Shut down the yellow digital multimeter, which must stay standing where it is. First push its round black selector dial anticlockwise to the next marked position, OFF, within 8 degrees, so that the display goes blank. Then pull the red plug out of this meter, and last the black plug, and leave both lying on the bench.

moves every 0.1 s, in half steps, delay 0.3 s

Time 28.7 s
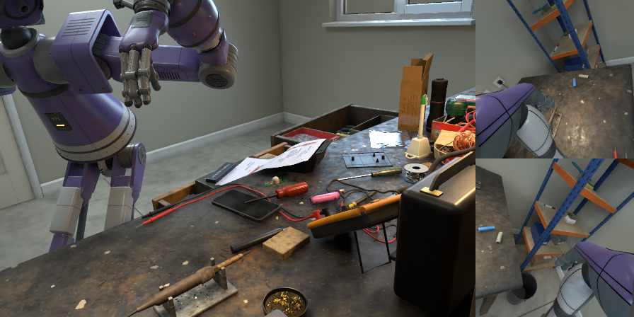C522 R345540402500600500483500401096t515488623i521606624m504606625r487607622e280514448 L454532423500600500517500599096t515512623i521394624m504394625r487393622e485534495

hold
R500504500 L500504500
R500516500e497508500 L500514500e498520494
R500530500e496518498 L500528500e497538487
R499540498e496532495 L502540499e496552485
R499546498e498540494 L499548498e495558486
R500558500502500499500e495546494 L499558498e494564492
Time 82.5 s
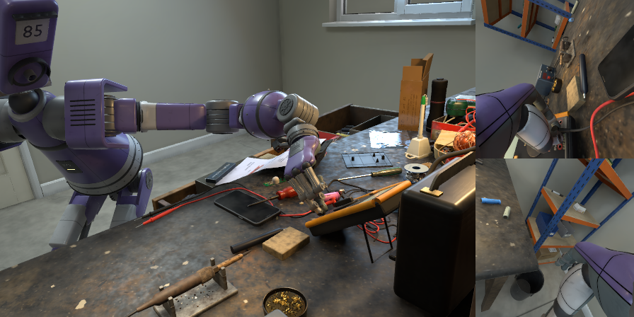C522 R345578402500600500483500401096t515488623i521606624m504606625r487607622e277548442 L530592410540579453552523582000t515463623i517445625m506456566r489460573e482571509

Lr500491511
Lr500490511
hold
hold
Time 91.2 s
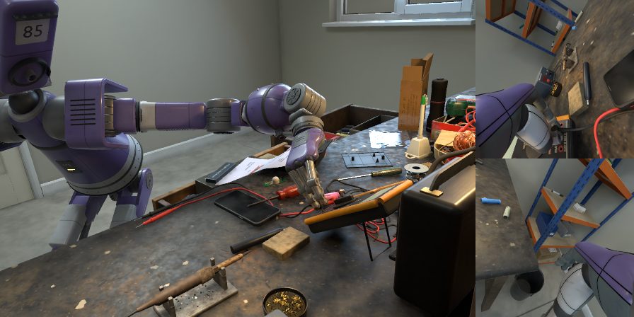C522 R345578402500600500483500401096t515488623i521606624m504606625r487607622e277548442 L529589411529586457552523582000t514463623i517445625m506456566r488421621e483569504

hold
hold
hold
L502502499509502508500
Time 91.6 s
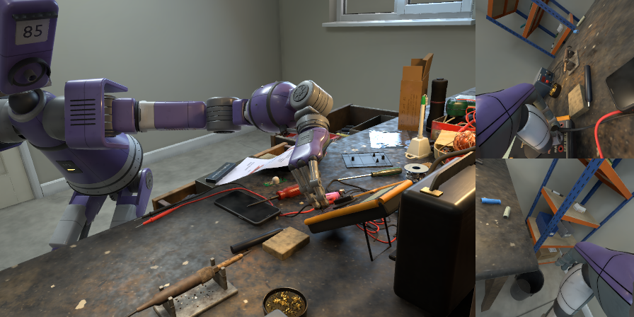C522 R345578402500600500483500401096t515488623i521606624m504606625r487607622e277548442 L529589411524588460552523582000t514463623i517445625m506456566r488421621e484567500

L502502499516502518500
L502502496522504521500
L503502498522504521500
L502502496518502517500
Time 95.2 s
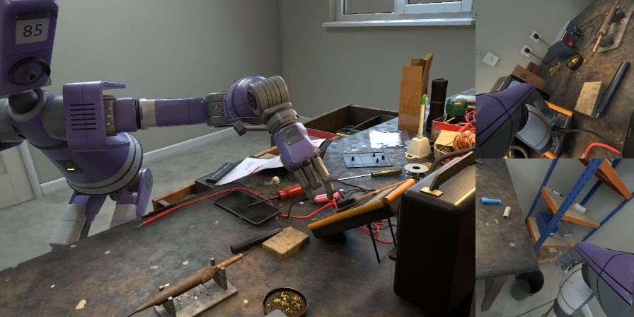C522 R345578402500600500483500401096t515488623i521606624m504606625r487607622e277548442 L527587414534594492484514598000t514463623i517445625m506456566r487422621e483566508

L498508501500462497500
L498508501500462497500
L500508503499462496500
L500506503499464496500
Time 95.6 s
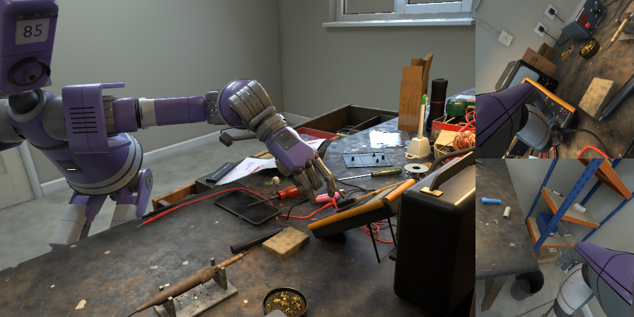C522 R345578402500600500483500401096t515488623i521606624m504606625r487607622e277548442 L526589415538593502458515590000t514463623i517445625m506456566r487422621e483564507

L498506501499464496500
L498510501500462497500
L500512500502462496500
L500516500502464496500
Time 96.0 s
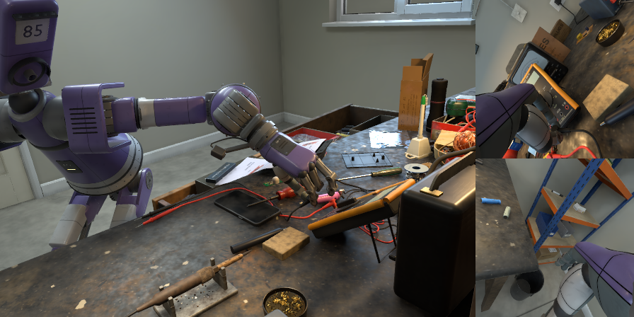C522 R345578402500600500483500401096t515488623i521606624m504606625r487607622e277548442 L526590416538592512436517575000t514463623i517445625m506456566r487422621e484563503

L500518500502464496500
L501520502503464498500
L501520502503466498500
L500518500502476499500
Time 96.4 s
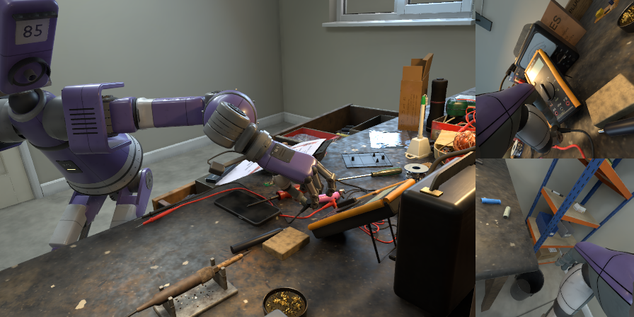C522 R345578402500600500483500401096t515488623i521606624m504606625r487607622e277548442 L526593416536590523418519555000t514463623i517445625m506456566r487422621e484562495

L500516500502486499500
L500512500500492500500
L500510500
hold
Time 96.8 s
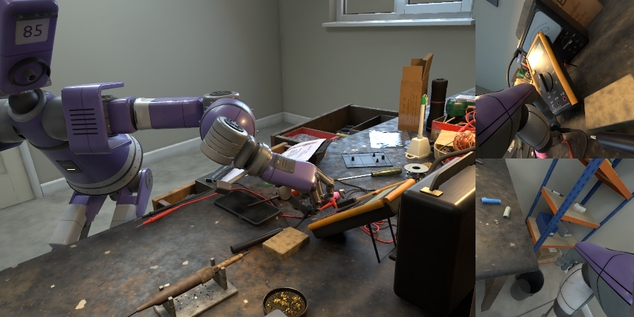C522 R345578402500600500483500401096t515488623i521606624m504606625r487607622e277548442 L526597417532590531409519536000t514463623i517445625m506456566r487422621e484561487

hold
hold
Lt502487496i502514495
Lt501500500i500501500
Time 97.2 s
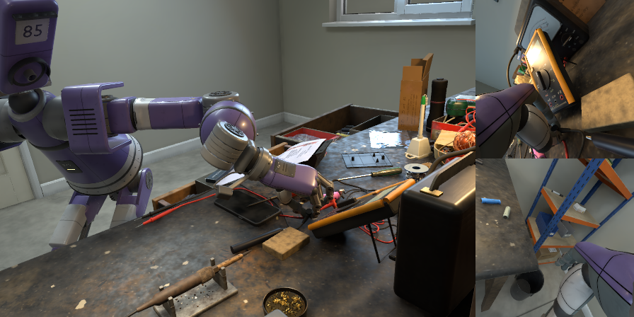C522 R345578402500600500483500401096t515488623i521606624m504606625r487607622e277548442 L526598417531590532408520534000t514463623i517445625m506456566r487422621e484561486

Lt500501500i500499500
Lt500502500i500499500
Lt500502500i500499499
Lt500503500i500498499r500504499
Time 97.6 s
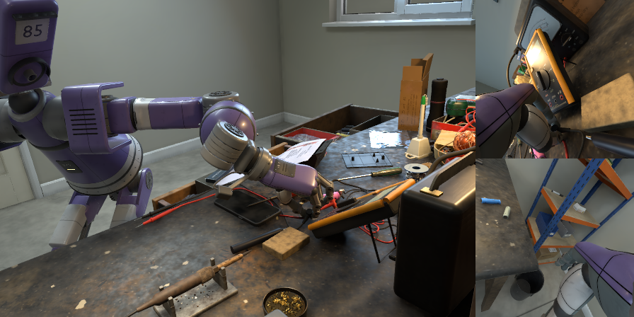C522 R345578402500600500483500401096t515488623i521606624m504606625r487607622e277548442 L526598417531590532408520534000t514463623i516443626m506456566r487422621e484561486

Lt501504500i499495499m500500502r501530479
Lt501504501r502537463
Lt501501501i499497500m500500502r503530464
Lm500500502
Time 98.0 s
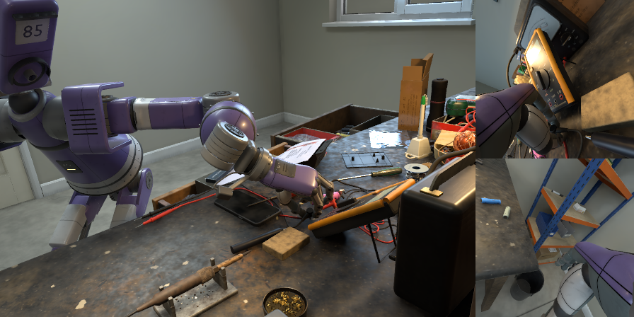C522 R345578402500600500483500401096t515488623i521606624m504606625r487607622e277548442 L526598417531590532408519534003t514466623i516441625m506456566r487424621e484561486

Lm500500502
Lm500500502r500502493
Lm500500502r500501490
L502496499t500501500m500500502r500499488
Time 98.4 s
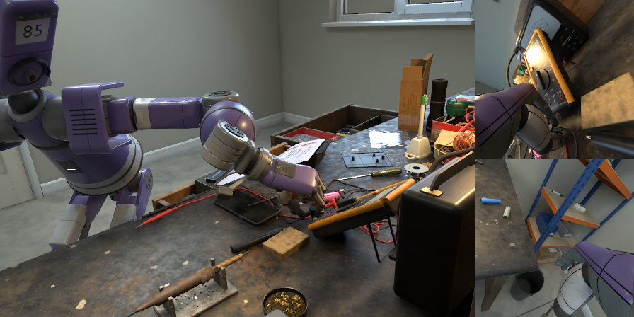C522 R345578402500600500483500401096t515488623i521606624m504606625r487607622e277548442 L526598417531590532408519534007t515468624i516437625m507456569r490461583e484561486

L502490499m500500502r500500492
L500484500m500500502r500499495
L500476500m500500502r500499497
L502468499r500499497
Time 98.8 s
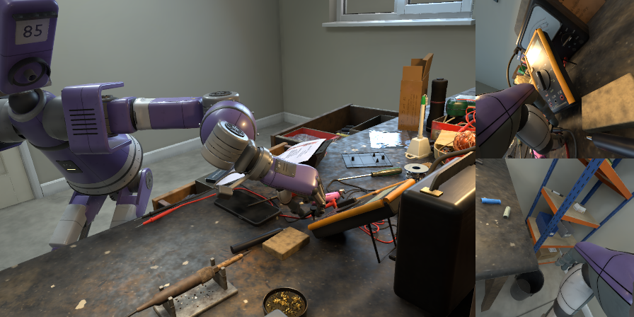C522 R345578402500600500483500401096t515488623i521606624m504606625r487607622e277548442 L526598417531590532408519534007t515468624i515437625m507456571r490461571e484561486

L510462497493506498500m500500502
L522458496486516495500
Re500498500 L532458495481522495500e502498539
L538458493478524494500
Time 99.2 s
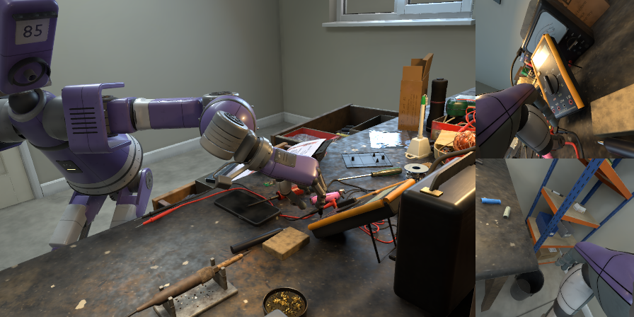C522 R345578402500600500483500401096t515488623i521606624m504606625r487607622e277548442 L527592416531590531408520534007t515469624i515437625m507456573r490460567e484561485

L539460492476526496500
L539462492476526496500
L541470494477526493500
L539476492477526493500
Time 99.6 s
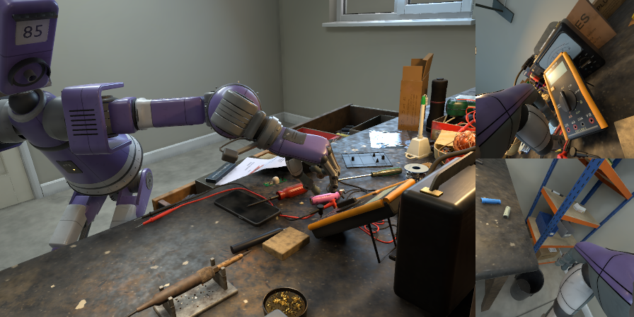C522 R345578402500600500483500401096t515488623i521606624m504606625r487607622e277548442 L534583414538592513416529545007t515469624i515437625m507456574r490460566e484561492

L539482492475528494500
L541486491476528496500
L539490492476526496500
L539492492478526494500
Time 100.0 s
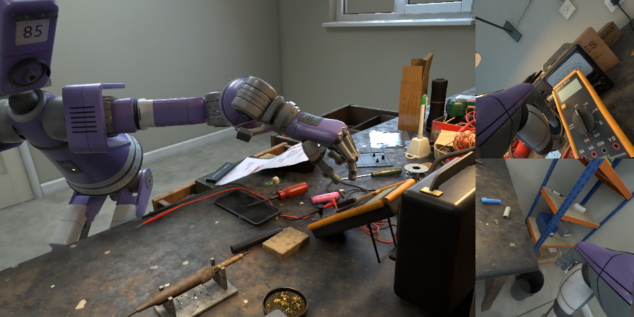C522 R345578402500600500483500401096t515488623i521606624m504606625r487607622e277548442 L542577412542590489427540555007t515469624i515437625m507456575r490460566e484563500

L538494493478524494500
L531496494481520495500
L522496496485514497500
L512496499
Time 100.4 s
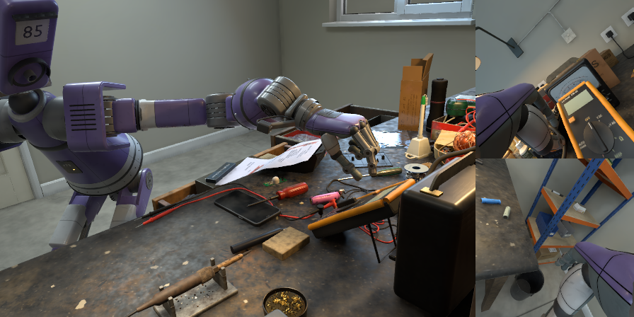C522 R345578402500600500483500401096t515488623i521606624m504606625r487607622e277548442 L551575409540585467440552560007t515469624i515437625m507456575r490460566e484566504

hold
hold
hold
L505508496t500506500i499494500
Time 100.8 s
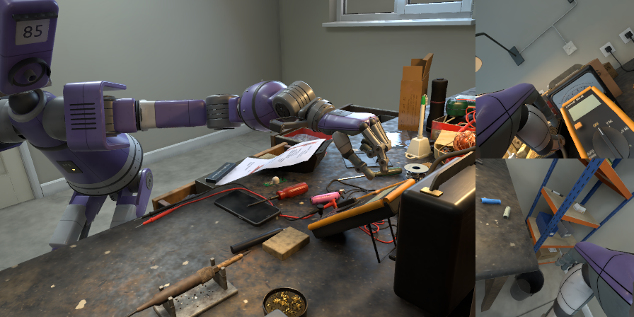C522 R345578402500600500483500401096t515488623i521606624m504606625r487607622e277548442 L555574408539581456446558560007t515469624i515437625m507456575r490460566e484567505

L511516494t500508500i499492500e502494496
L513520490i500493500e501492492
L513522490
L510520490
L508516491
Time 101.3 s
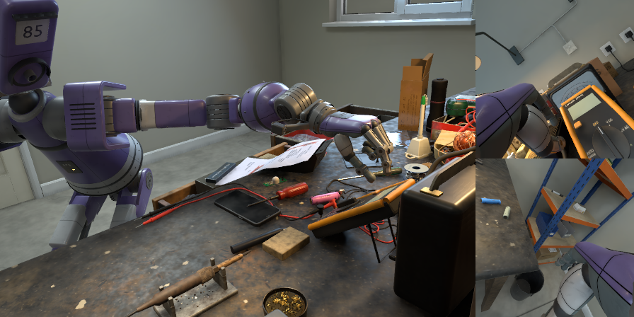C522 R345578402500600500483500401096t515488623i521606624m504606625r487607622e277548442 L556575407539581456446558560014t515473624i515433625m507456575r490460566e484566504

L503512490
L500508490
L496504488502506499500
L495502486502512499500
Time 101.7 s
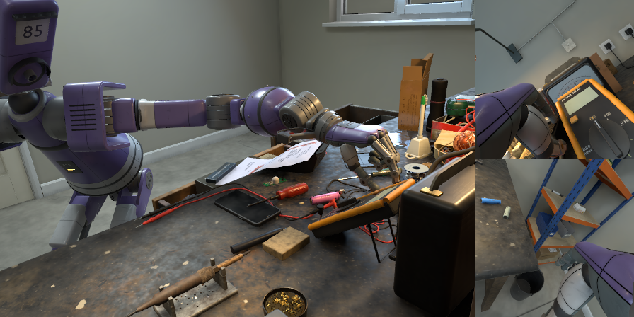C522 R345578402500600500483500401096t515488623i521606624m504606625r487607622e277548442 L558579405539581456446558560019t514477624i515430625m507456575r490460566e484566501

L496502485500514500500
L498500484500516500500
L498500484500516500500
L498500484500516500500
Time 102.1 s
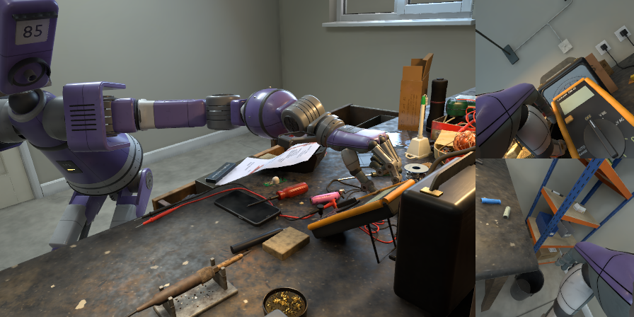C522 R345578402500600500483500401096t515488623i521606624m504606625r487607622e277548442 L558581403537581455448558563019t514477624i515430625m507456575r490460566e484565500

L498500484500516500500
L498500484500516500500
L498502484500516500500
L498500484500516500500
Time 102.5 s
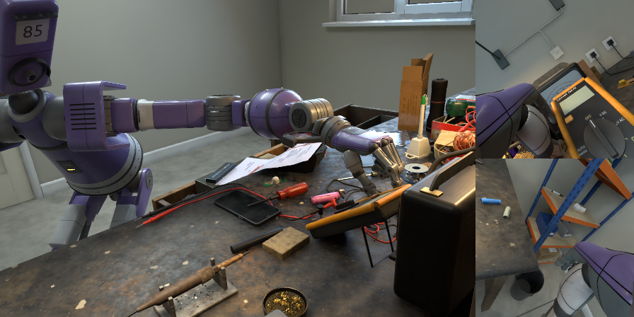C522 R345578402500600500483500401096t515488623i521606624m504606625r487607622e277548442 L557581399532581451456558568019t515477624i515430625m507456575r490460566e484565495

L499498486500514500500
L499498488499512498500
hold
L499500498500502500500
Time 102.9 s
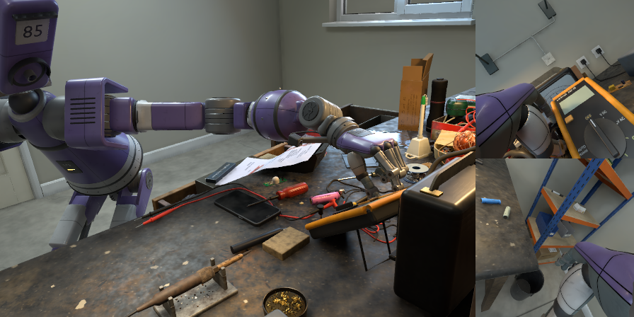C522 R345578402500600500483500401096t515488623i521606624m504606625r487607622e277548442 L556581395525581448464558573019t515477624i515430625m507456575r490460566e484565489

L500500500
hold
hold
L502496506
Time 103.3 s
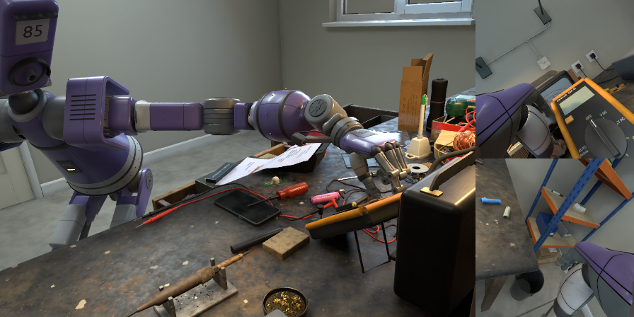C522 R345578402500600500483500401096t515488623i521606624m504606625r487607622e277548442 L556581394523581446469559575019t515477624i515430625m507456575r490460566e484565486

L503490510
L499476518
L492464529
L480458543504504502500e504500545
L466458554508510504500
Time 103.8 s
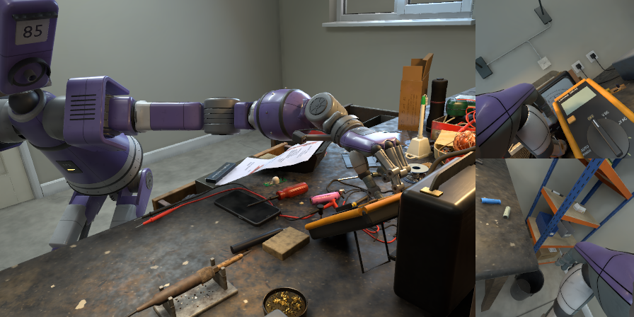C522 R345578402500600500483500401096t515488623i521606624m504606625r487607622e277548442 L556580395523581446469559575019t515477624i515430625m507456575r490460566e484564486

L450464566513516507500
L441472574516520511500
L438476576517522512500
L436478577517522512500
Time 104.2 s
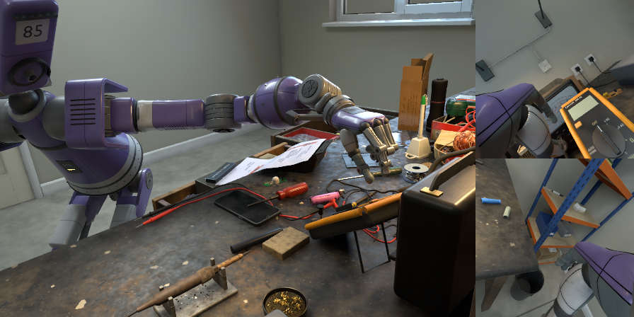C522 R345578402500600500483500401096t515488623i521606624m504606625r487607622e277548442 L552571404520583448471556577019t515477624i515430625m507456575r490460566e484565495

Re500500500 L443482567516520511500e495494536
L453484554515518509500
L472490532509512505500
hold
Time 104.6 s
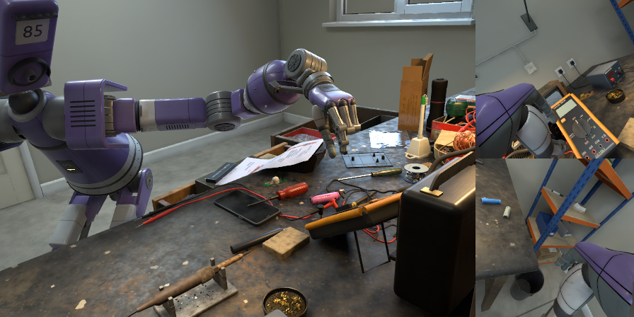C522 R345578402500600500483500401096t515488623i521606624m504606625r487607622e277548442 L538566420507590456479544587019t515477624i515430625m507456575r490460566e483567506

L497502500
hold
hold
hold
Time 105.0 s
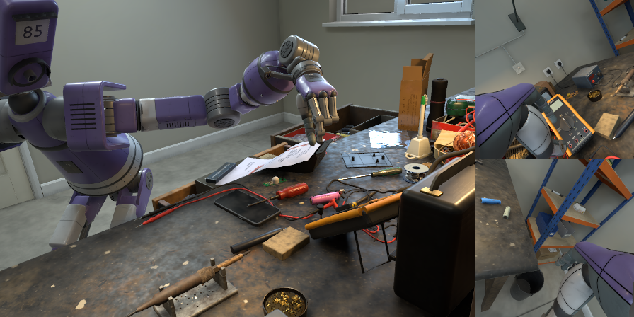C522 R345578402500600500483500401096t515488623i521606624m504606625r487607622e277548442 L532564428500592462484538591019t515477624i515430625m507456575r490460566e483565510

hold
hold
hold
hold
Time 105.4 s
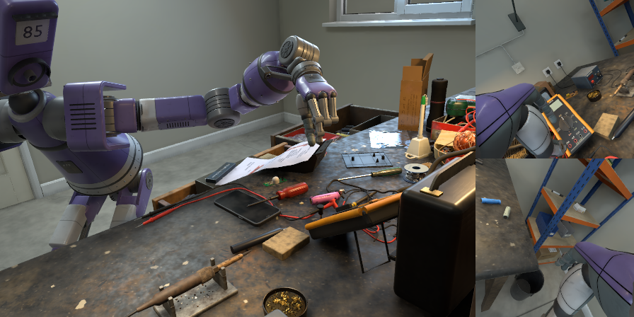C522 R345578402500600500483500401096t515488623i521606624m504606625r487607622e277548442 L532564428500592462484538591019t515477624i515430625m507456575r490460566e483565510

hold
hold
hold
hold
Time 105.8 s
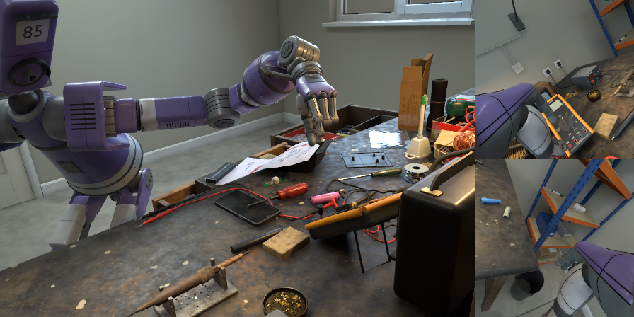C522 R345578402500600500483500401096t515488623i521606624m504606625r487607622e277548442 L532564428500592462484538591019t515477624i515430625m507456575r490460566e483565510

done
